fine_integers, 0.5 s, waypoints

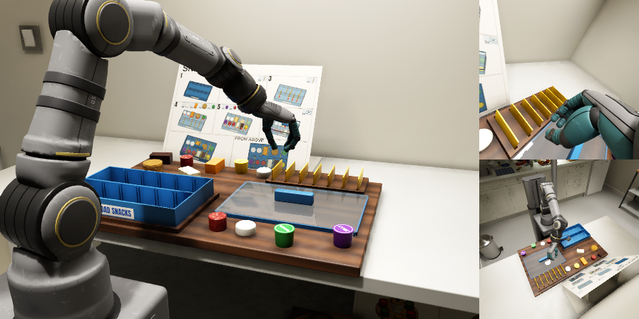R 548 -174 130, 28 4 -96, 25 -97 3, 13, tips 13 27 105, 18 52 105, 3 52 105. Base. Camera -365 -441 406, 88 35 -31, 36 -93 -2
54755,-17379,12967,-30804,-4037,-4487,1289,1280,2655,10460,1776,5184,10530,345,5224,10531,0,0,0

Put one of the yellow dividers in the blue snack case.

61373,-14517,8749,-30958,62,-5431,1268,1267,2656,10461,1770,5154,10560,345,5151,10496,3,-1,1
